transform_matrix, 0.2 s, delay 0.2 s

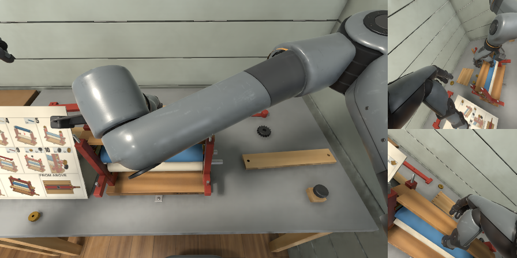R 407 118 250, 0 -1 -100, 100 2 0, 54, tips 17 11 123, 27 82 125, 6 82 124, -16 82 121. L 370 349 444, 1 -1 -100, -82 57 -1, 96, tips 17 13 122, 29 -106 123, 6 -107 125, -18 -107 121. Base. Head 0 50. Camera 127 0 601, 64 0 -77, 0 -100 0
right matrix: -0.023 1.000 0.003 0.407 1.000 0.023 -0.015 0.118 -0.015 0.002 -1.000 0.250; gripper: 0.054; thumb: 0.017 0.011 0.123; index: 0.027 0.082 0.125; middle: 0.006 0.082 0.124; ring: -0.016 0.082 0.121
left matrix: -0.571 -0.821 0.006 0.370 -0.821 0.571 -0.007 0.349 0.002 -0.009 -1.000 0.444; gripper: 0.096; thumb: 0.017 0.013 0.122; index: 0.029 -0.106 0.123; middle: 0.006 -0.107 0.125; ring: -0.018 -0.107 0.121
base: 0.000 0.000 0.000
head: -0.002 0.881

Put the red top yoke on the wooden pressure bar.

right matrix: -0.023 1.000 0.003 0.407 1.000 0.023 -0.014 0.118 -0.014 0.003 -1.000 0.289; thumb: 0.017 0.012 0.123
